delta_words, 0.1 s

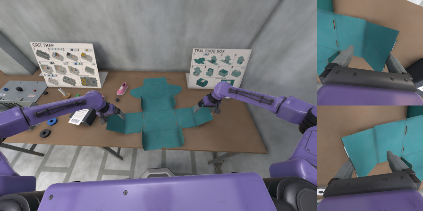R 287 652 398, -19 98 -1, -98 -19 -10, 94. L -271 652 341, 19 98 2, -98 19 -10, 94. Base. Head -3 56. Camera 1537, 0 83 56, 100 0 0

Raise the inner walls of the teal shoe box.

R left 45 up 44 near 4 tipnear 1 tipleft 3 close 1 L right 45 up 45 away 5 tipright 3 close 1 B500500500
